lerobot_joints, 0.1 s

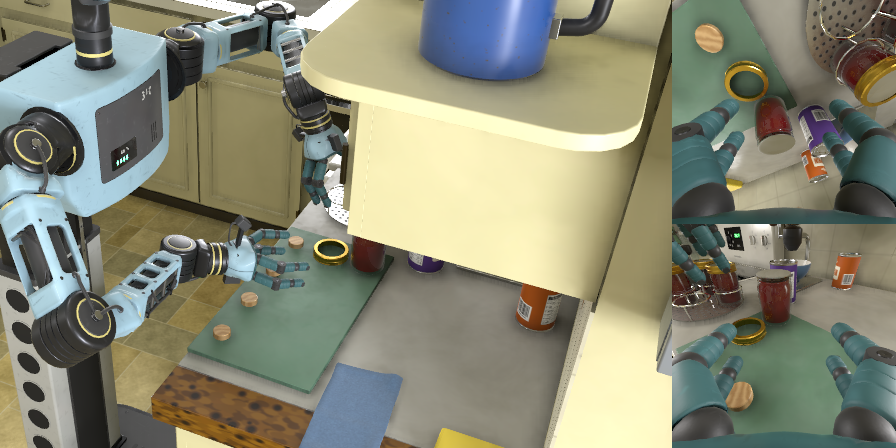R joints 49 35 -102 122 139 50 3, 395 79 79, 70 68 -20, 70 -72 -1, 88, tips 19 -52 131, 19 52 131, -19 53 131, -19 -52 131. L joints 84 78 -86 138 -113 80 123, 419 261 145, 38 4 -92, 42 88 21, 84, tips 19 50 131, 19 -50 131, -19 -50 131, -19 49 131. Torso joints 783. Base. Camera 905 -1123 1041, -28 78 -56, 93 37 7
{"right_j1.pos": 49.0, "right_j2.pos": 34.8, "right_j3.pos": -102.3, "right_j4.pos": 122.0, "right_j5.pos": 139.3, "right_j6.pos": 50.1, "right_j7.pos": 2.6, "right_grip.pos": 79, "right_thumb_x.pos": 18.8, "right_thumb_y.pos": -52.1, "right_thumb_z.pos": 131.0, "right_index_x.pos": 18.6, "right_index_y.pos": 52.3, "right_index_z.pos": 131.3, "right_middle_x.pos": -18.6, "right_middle_y.pos": 52.6, "right_middle_z.pos": 130.9, "right_ring_x.pos": -18.6, "right_ring_y.pos": -52.1, "right_ring_z.pos": 131.3, "left_j1.pos": 84.5, "left_j2.pos": 78.4, "left_j3.pos": -86.2, "left_j4.pos": 137.7, "left_j5.pos": -112.8, "left_j6.pos": 80.2, "left_j7.pos": 123.2, "left_grip.pos": 75, "left_thumb_x.pos": 18.8, "left_thumb_y.pos": 50.1, "left_thumb_z.pos": 131.2, "left_index_x.pos": 18.6, "left_index_y.pos": -49.9, "left_index_z.pos": 130.9, "left_middle_x.pos": -18.6, "left_middle_y.pos": -50.0, "left_middle_z.pos": 130.9, "left_ring_x.pos": -18.6, "left_ring_y.pos": 49.3, "left_ring_z.pos": 130.7, "t1.pos": 783.2, "forward.pos": 0.0, "left.pos": 0.0, "turn_left.pos": 0.0}

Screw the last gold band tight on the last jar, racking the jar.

{"right_j1.pos": 48.9, "right_j2.pos": 34.8, "right_j3.pos": -102.3, "right_j4.pos": 121.8, "right_j5.pos": 139.1, "right_j6.pos": 49.9, "right_j7.pos": 2.8, "right_grip.pos": 79, "right_thumb_x.pos": 18.9, "right_thumb_y.pos": -52.7, "right_thumb_z.pos": 131.0, "right_index_x.pos": 18.6, "right_index_y.pos": 52.9, "right_index_z.pos": 131.2, "right_middle_x.pos": -18.6, "right_middle_y.pos": 52.9, "right_middle_z.pos": 130.9, "right_ring_x.pos": -18.6, "right_ring_y.pos": -52.1, "right_ring_z.pos": 131.3, "left_j1.pos": 78.9, "left_j2.pos": 71.3, "left_j3.pos": -89.8, "left_j4.pos": 134.3, "left_j5.pos": -117.6, "left_j6.pos": 76.7, "left_j7.pos": 150.7, "left_grip.pos": 75, "left_thumb_x.pos": 18.8, "left_thumb_y.pos": 50.2, "left_thumb_z.pos": 131.2, "left_index_x.pos": 18.6, "left_index_y.pos": -50.3, "left_index_z.pos": 130.8, "left_middle_x.pos": -18.6, "left_middle_y.pos": -50.2, "left_middle_z.pos": 130.8, "left_ring_x.pos": -18.6, "left_ring_y.pos": 49.6, "left_ring_z.pos": 130.7, "t1.pos": 783.6, "forward.pos": -0.2, "left.pos": 0.1, "turn_left.pos": 0.0}
